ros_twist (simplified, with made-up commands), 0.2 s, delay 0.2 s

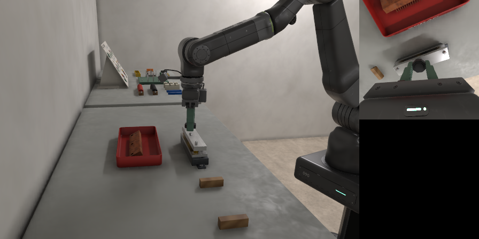R 557 -217 95, 0 0 -100, -56 -83 0, 32. Base. Camera 987 510 391, -45 -84 -31, -88 47 2

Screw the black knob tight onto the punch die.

twist: {linear: {x: -0.001, y: 0.003, z: -0.020}, angular: {x: 0.00, y: 0.00, z: 0.00}}
gripper: {position: 0.023}
cmd_vel: {linear: {x: 0.000, y: 0.000}, angular: {z: 0.00}}
